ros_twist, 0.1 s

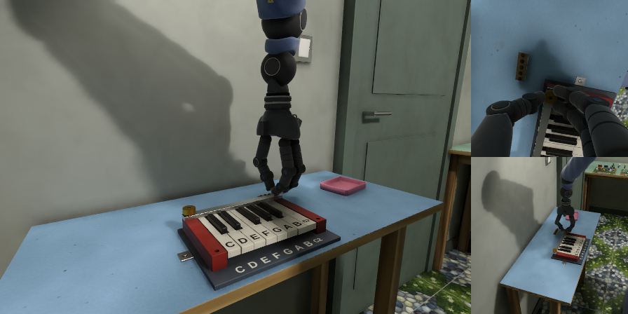R 333 -731 868, 0 0 -100, -30 95 0, 12, tips 0 -19 176, 15 16 177, -15 16 177. Base. Camera 608 -241 1047, -33 -92 -20, -94 34 -1

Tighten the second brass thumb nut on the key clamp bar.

twist: {linear: {x: -0.009, y: -0.004, z: 0.008}, angular: {x: -0.02, y: -0.02, z: -1.85}}
gripper: {position: 0.000}
thumb: {thumb_x: 0.000, thumb_y: 0.000, thumb_z: 0.000}
index: {index_x: 0.000, index_y: 0.000, index_z: 0.000}
middle: {middle_x: 0.000, middle_y: 0.000, middle_z: 0.000}
cmd_vel: {linear: {x: 0.000, y: 0.000}, angular: {z: 0.00}}
